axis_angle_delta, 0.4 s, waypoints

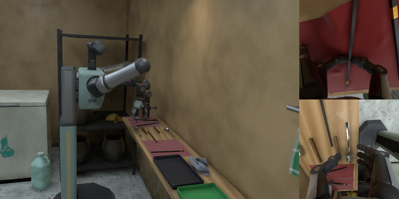R 389 -154 113, -1 0 -100, -100 -2 1, 40, tips 0 -29 145, 23 28 147, 0 28 147, -23 28 147. L 528 136 1, 1 0 -100, -28 -96 0, 3, tips 0 12 129, 23 -100 132, 0 -8 130, -23 -99 133. Base. Camera -91 -1903 691, 29 93 -23, 96 -29 6

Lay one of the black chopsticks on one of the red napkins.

right position: 0.0 0.0 0.0; gripper: 4.0; thumb: 0.0 -0.1 0.1; index: 0.0 0.0 0.0; middle: 0.0 0.0 0.0; ring: 0.0 0.0 0.0
left position: 0.0 0.0 0.7; rotation: -0.93 0.37 -0.03 0.8; gripper: 0.0; thumb: 0.0 -0.3 -0.2; index: 0.0 0.8 0.6; middle: 0.0 0.5 -0.3; ring: 0.0 0.7 0.5
base: 0.0 0.0 0.0
